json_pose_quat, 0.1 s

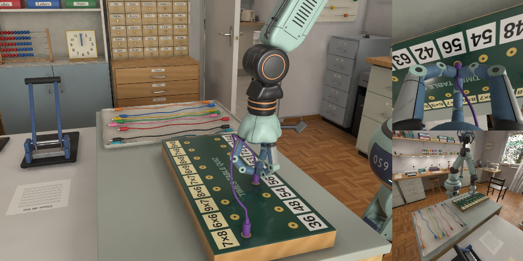R 458 -1 65, 1 0 -100, 70 72 0, 6, tips 0 -11 132, 9 5 131, -10 7 132. Base. Camera 765 611 436, -24 -90 -37, -97 26 0
{"arm": {"position": [0.458, -0.001, 0.065], "rotation": [0.003, 0.376, 0.927, 0.000], "gripper": 0.006, "thumb": [0.000, -0.011, 0.132], "index": [0.009, 0.005, 0.131], "middle": [-0.010, 0.007, 0.132]}, "base": [0.000, 0.000, 0.000]}

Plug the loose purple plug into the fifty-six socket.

{"arm": {"position": [0.458, -0.001, 0.055], "rotation": [0.001, 0.376, 0.927, 0.001], "gripper": 0.000, "thumb": [0.000, 0.005, 0.120], "index": [-0.009, -0.006, 0.115], "middle": [0.010, -0.006, 0.113]}}
